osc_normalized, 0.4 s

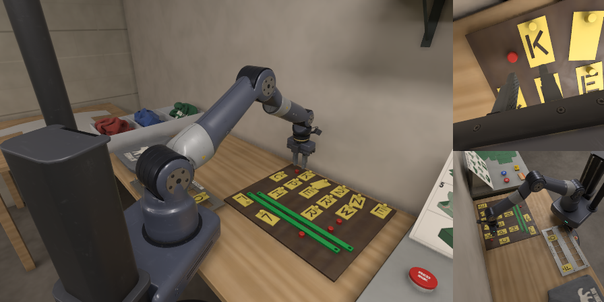R 657 -234 75, 10 -4 -99, -41 -91 0, 32. Base. Camera -352 -372 625, 80 40 -45, 44 -90 -1

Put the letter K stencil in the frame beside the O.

[0.245, -0.251, -0.161, -0.014, -0.018, 0.002, 0.42, 0.000, 0.000, 0.000]
